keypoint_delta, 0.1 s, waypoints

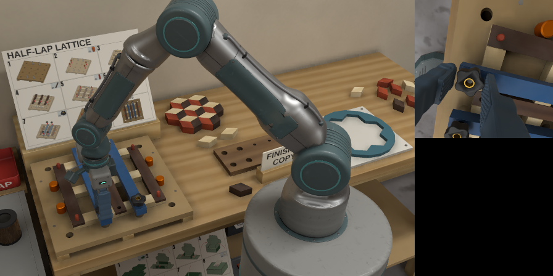R -257 982 995, -1 100 -1, -38 0 93, 40. Base. Camera 1077, 1 60 80, 100 -2 0

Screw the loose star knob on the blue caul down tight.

R502500500491501507515501496 B500501500
